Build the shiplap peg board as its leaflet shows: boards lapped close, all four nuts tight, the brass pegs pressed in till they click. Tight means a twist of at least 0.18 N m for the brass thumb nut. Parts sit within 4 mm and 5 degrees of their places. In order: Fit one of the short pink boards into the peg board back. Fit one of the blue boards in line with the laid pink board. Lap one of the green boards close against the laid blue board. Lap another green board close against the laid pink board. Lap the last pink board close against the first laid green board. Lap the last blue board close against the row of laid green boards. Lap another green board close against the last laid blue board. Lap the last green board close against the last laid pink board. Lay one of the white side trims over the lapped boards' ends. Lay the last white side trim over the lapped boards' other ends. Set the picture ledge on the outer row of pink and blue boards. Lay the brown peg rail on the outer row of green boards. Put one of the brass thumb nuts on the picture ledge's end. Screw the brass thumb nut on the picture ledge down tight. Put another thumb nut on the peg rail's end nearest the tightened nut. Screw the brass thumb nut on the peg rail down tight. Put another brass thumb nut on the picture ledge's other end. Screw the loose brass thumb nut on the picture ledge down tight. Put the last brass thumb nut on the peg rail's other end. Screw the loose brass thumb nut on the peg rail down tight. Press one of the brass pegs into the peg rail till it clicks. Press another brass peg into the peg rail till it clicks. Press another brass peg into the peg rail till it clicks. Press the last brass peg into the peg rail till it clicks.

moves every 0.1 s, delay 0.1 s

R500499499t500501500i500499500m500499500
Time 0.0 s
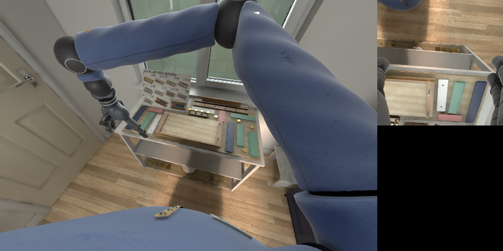C550 R427621347500600500403500523152t500408677i515590678m485590678e532516357

R500497499t500509500i500491500m500491500
R501494499t500512500i500488500m500488500e501488497
R501494499t500511500i500489500m500489500e501487497
Rt500509499i500490499m500490499e501492498
Rt500507500i500489500m500489500
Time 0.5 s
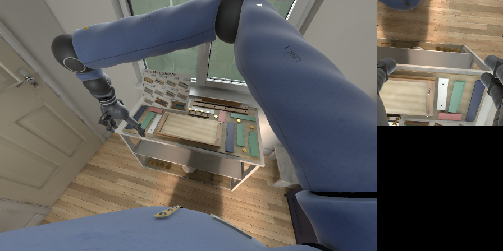C550 R428620347501600500403501522134t500421677i515577679m485577679e532512356

Rt500506500i500489500m500489500
Rt500506500i500489500m500489500
Rt500507500i500489500m500489500
R500498498t500507500i500489500m500489500
Rt500508500i500489500m500489500
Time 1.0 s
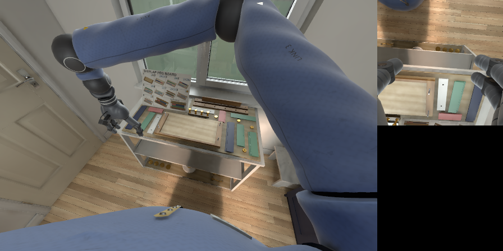C550 R428619347500600500403500523107t500431677i515561678m485561678e532512356

R500498498t500508500i500489500m500489500
Rt500509500i500488500m500488500
Rt500509500i500488500m500488500
Rt500509500i500488500m500488500
Rt500509500i500488500m500488500 B500500501
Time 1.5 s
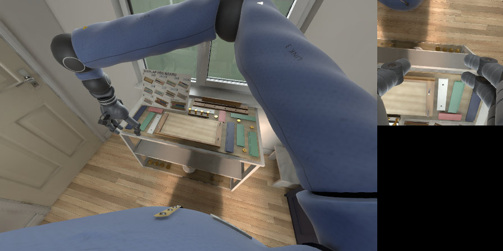C550 R427619347500600500403500522078t500444677i515544678m485544678e532512356

Rt500511500i500488500m500488500 B502504509
Rt500511500i500487500m500487500 B505510523
Rt500512500i500494500m500494500 B508517539
Rt500512500i500494500m500494500 B510524553
Rt500513500 B512528564
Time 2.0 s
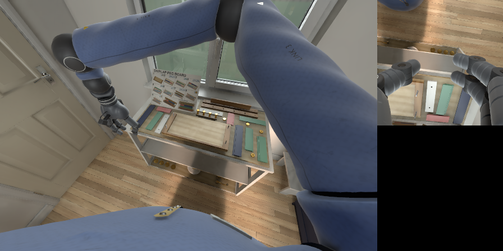C550 R427619347500600500403500523047t500459677i515529678m485529678e535512355

Rt500505500i500498500m500498500 B514531569
Rt500506498i500494498m500494498 B514531570
R501498498t500504500i500499500m500499500 B513530567
Rt500506499i500496499m500496499 B511526559
Rt500510498i500494499m500494499 B509520546
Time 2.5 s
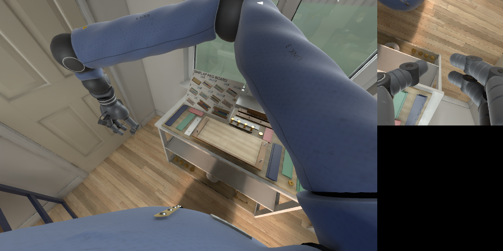C550 R428619346501600500403501522031t500471676i515524678m485524678e536511353

Rt500501500i500502500m500502500 B506513531
B503506514
hold
hold
hold
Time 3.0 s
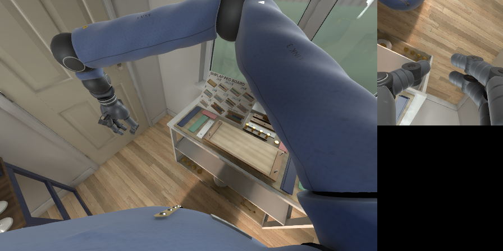C550 R428619346501600500403500523030t500473676i515525678m485525678e533511356

hold
hold
hold
hold
R508501504500498500500e508491499
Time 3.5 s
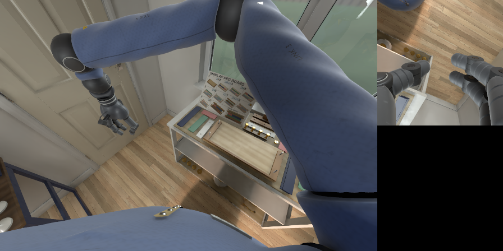C550 R428619346501600500403501523030t500473676i515526678m485526678e532512356

R516504511500495500500e513478496
R527508521500492500500e521467493
R536510527500490500500e529476497
R544512534500488501500e539490502
R547514536500487501500
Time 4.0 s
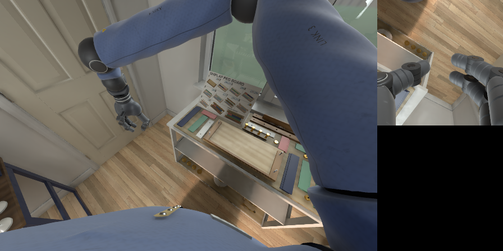C550 R440623357501600500401501510030t500473676i515526678m485526678e539501354

R548515537500487500500
R547514537500487500500
R547514537500487500500e541512505
R547514536501487500500
R547514537501487500500
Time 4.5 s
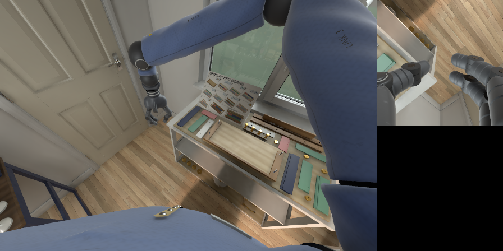C550 R465631376500600499401500486030t500473676i515526678m485526678e561503356

R546514537501487500500
R546514537501487499500e527503499
R546514537501486499500e524502498
R546514537501486500500e523503498
R546515537500487500500e522505498
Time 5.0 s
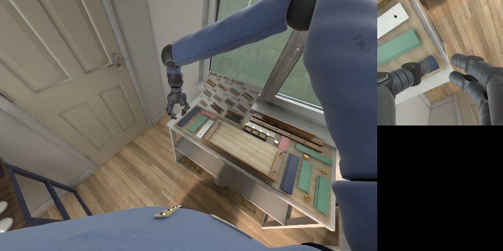C550 R489640396500600500408500462030t500473676i515526678m485526678e577505356

R546514537501487500500
R546514537501487500500
R546514537501487499500
R546514537501487499500e508508501
R545514537501487500500e507508501
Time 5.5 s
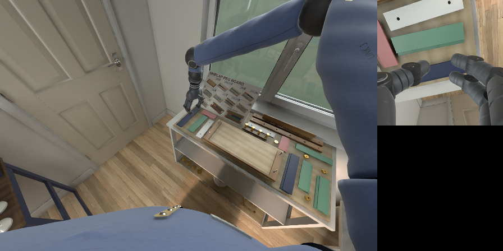C550 R514648416500600499420500441030t500473676i515526678m485526678e587508355

R546514538501487500500e513518502
R546515537501487500500e515527504
R544518535501487500500e514533505
R536525529501489499500e512542506
R526534520501493499500e505542507
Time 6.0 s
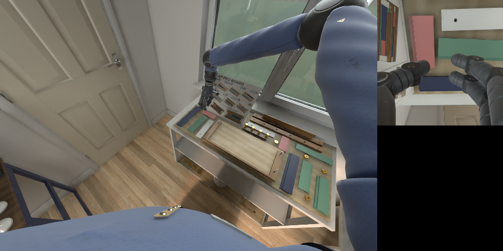C550 R538657436499600499436499423030t500473676i515526678m485526678e594517356

R513533511501496499500e499534506
R503525504e497523504
R498513499e496514503
hold
hold
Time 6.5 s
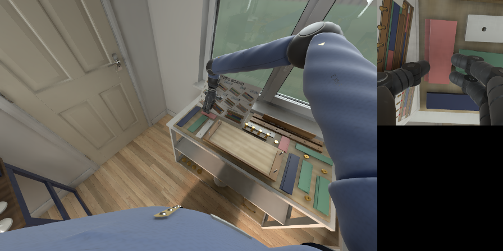C550 R543670440500600499440500420030t500473676i515526678m485526678e595531358

R499499499
hold
hold
R498499500
R496499500
hold
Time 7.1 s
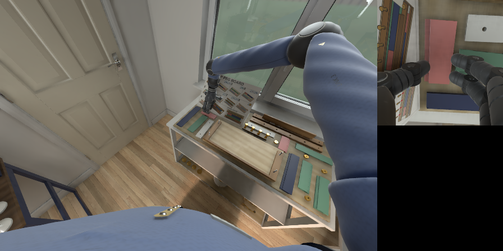C550 R543670440500600500440500420030t500473676i515526678m485526678e595531358

hold
hold
R502502496
R504506493
R503510493501501501500
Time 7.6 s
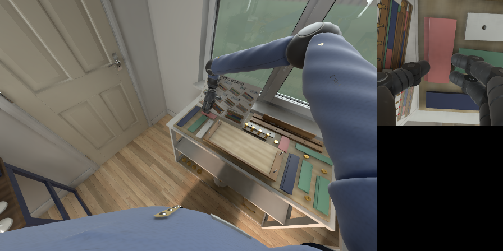C550 R543671440500600500440500420030t500473676i515526678m485526678e595531358

R500512497
R499515499500500500500e497521503
R499514500t500504500i500497500m500497500e500525502
R499510499i500496500m500496500e502519501
Rt500504500e500512501
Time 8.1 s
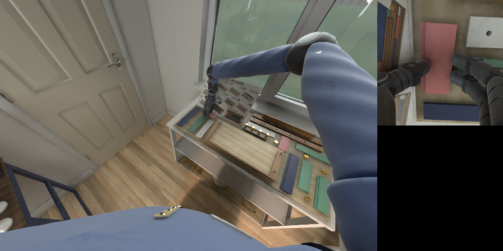C550 R544678439500600500440500420030t500473676i515525678m485525678e598538358

Rt500505500i500496500m500496500
Ri500495500m500496500
Rt500504500m500501500
Rt500499500i500495500m500501500
R500502499i500494500
R500501499
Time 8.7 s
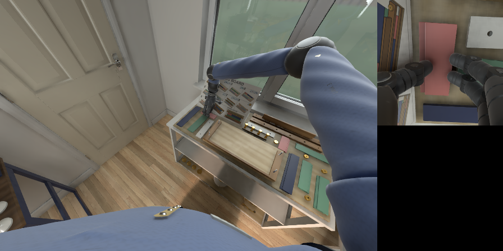C550 R544678439500600500440500420024t500476677i515523679m485523678e598540358

R500500500i500494499
R500499500i500493499
R500497500i500493499
R500494499t500502499i500498499m500499500
Rt500506498i500496498m500496499
Rt500510497i500493497m500493498
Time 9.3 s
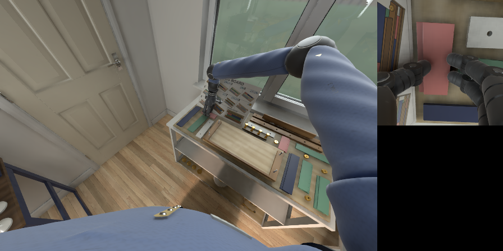C550 R544677438500600500440500420024t500474677i515519679m485523678e598539358

Rt500511497i500491497m500493498
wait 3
R499498499t500510496
R500497499
hold
hold
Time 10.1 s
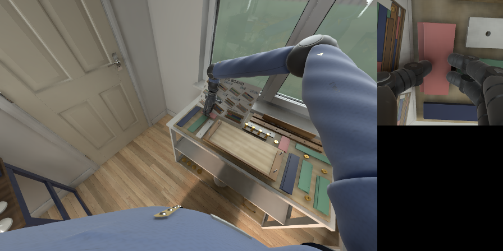C550 R544677438500600500440500420023t500476677i515521679m485521678e599538357

hold
R500488498
R504479495
R518476485
R532483474e537484485
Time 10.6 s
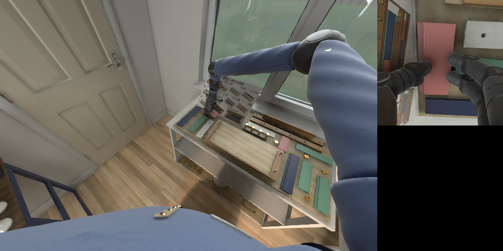C550 R546671437500600501440500420023t500476677i515521679m485521678e601535356

R544490467e546485480
R547496463
R548499462
R548499461
R547499459e546494471
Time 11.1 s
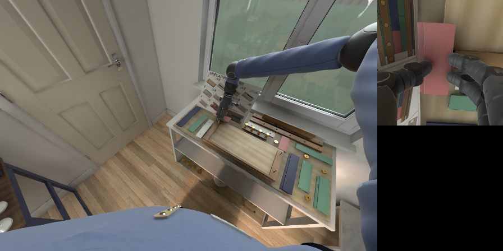C550 R569668420500600501440500420023t500476676i515521679m485521678e625528345

R545498457e544493469
R540498454e543494467
R537499450e541497466
R533499448e539497465
R529499445
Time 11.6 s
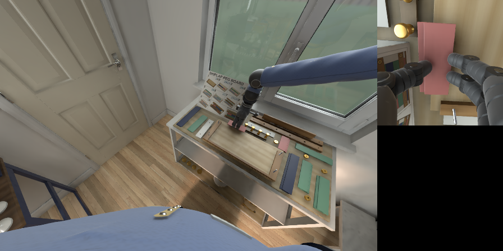C550 R591668396500600501440500420023t500476676i515521679m485521678e650523328

R525499443
R520498442e533499462
R515498440e529498463
R512499438
R510499438
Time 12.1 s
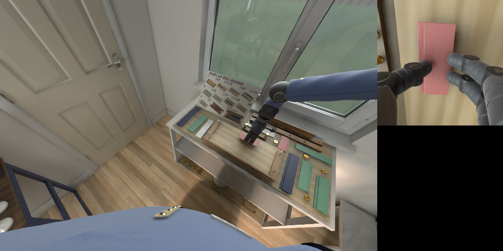C550 R603668366500600501440501420023t500476676i515521679m485521678e669522307

R510499439
R508499443e529521456
R507499449e530535453
R506500461499500499500e524537461
R504499474e515528473
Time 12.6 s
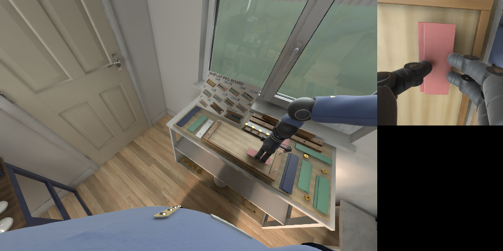C550 R608668337499600501440500420023t500476676i515521679m485521678e685530284

R500499487e509515484
hold
hold
hold
R496502497499501501500
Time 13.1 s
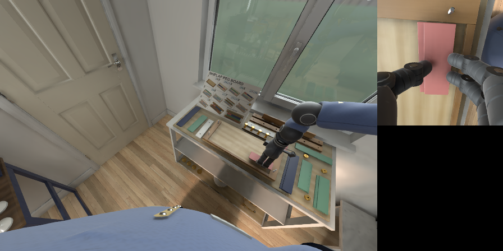C550 R608668332500600500440500420023t500476676i515521679m485521678e689537277

R493506494
R494508495
R497507498500500501500
R499506499
R499504499i500491497
